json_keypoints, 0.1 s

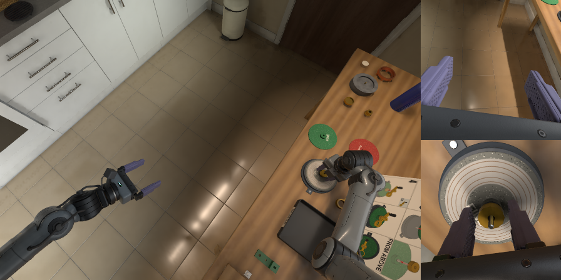R 343 -527 57, 1 0 -100, -91 -41 -1, 44. L 396 192 220, 47 -73 -50, -83 -56 4, 94. Camera 216 -7 931, 37 -5 -93, -12 -99 0
{"right": {"points": [341.9, -527.3, 176.5, 371.7, -513.9, 56.7, 313.4, -540.0, 56.3]}, "left": {"points": [339.3, 279.4, 279.6, 348.4, 160.2, 221.7, 442.7, 224.1, 217.3]}}

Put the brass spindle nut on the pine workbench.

{"right": {"points": [343.0, -526.4, 176.5, 374.6, -527.6, 56.4, 310.8, -524.4, 56.6]}, "left": {"points": [339.3, 279.3, 279.6, 348.3, 160.0, 221.7, 442.7, 223.8, 217.3]}}
